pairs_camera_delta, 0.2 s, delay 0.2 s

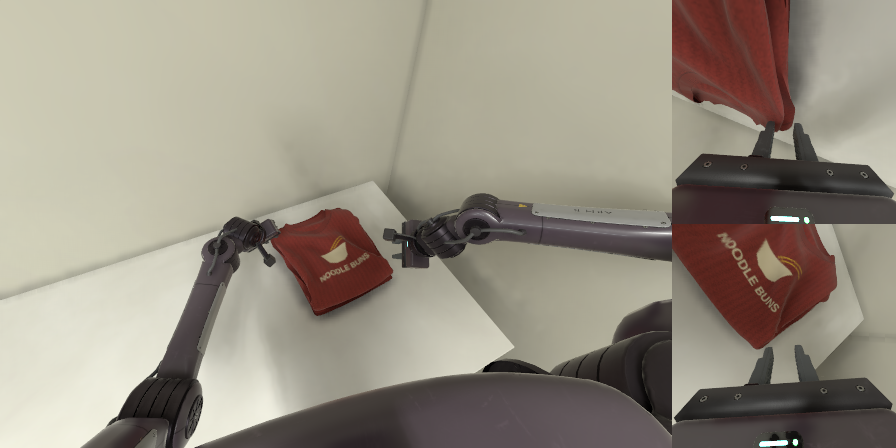R 168 69 690, -21 21 96, 5 -97 22, 30. L -215 44 820, 8 11 99, -85 52 1, 26. Base. Head -15 50. Camera 1536, 0 -64 -77

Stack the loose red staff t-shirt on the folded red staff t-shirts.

R: position x=+0 y=+0 z=+0 | L: position x=-17 y=+3 z=-15 | base forward=+0 left=+0 turn_left=+0.0 | head pan=+0.1 tilt=+0.1
